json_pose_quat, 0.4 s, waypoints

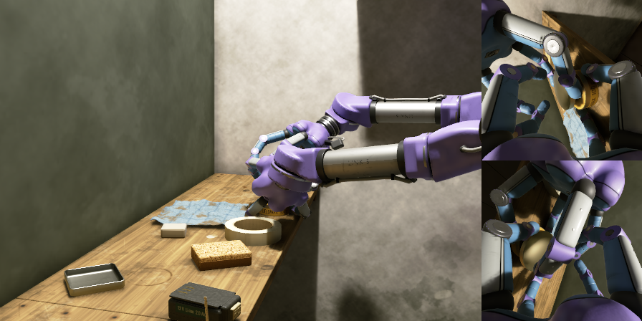R 852 -30 92, 45 70 -55, 82 -8 56, 99, tips 0 -69 179, 45 0 176, 2 50 177, -67 5 179. L 842 -35 54, 55 -74 -39, -73 -20 -65, 94, tips 0 62 179, 51 0 177, -1 -52 177, -62 -4 179. Camera 276 1041 341, 52 -84 -17, -85 -52 1
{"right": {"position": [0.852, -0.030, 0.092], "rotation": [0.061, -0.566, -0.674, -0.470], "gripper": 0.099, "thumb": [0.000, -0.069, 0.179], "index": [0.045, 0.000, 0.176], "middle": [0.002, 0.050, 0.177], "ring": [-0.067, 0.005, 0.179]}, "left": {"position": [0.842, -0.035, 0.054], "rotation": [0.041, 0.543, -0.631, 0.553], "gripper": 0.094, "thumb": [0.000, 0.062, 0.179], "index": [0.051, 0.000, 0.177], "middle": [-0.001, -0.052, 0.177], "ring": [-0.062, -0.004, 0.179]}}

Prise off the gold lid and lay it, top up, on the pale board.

{"right": {"position": [0.857, -0.090, 0.107], "rotation": [0.055, -0.575, -0.667, -0.471], "gripper": 0.081, "thumb": [0.000, -0.055, 0.178], "index": [0.048, 0.000, 0.177], "middle": [0.000, 0.048, 0.177], "ring": [-0.048, -0.009, 0.176]}, "left": {"position": [0.841, -0.035, 0.054], "rotation": [0.043, 0.543, -0.631, 0.553], "gripper": 0.079, "thumb": [0.000, 0.055, 0.178], "index": [0.052, 0.000, 0.177], "middle": [0.000, -0.053, 0.177], "ring": [-0.053, 0.005, 0.177]}}
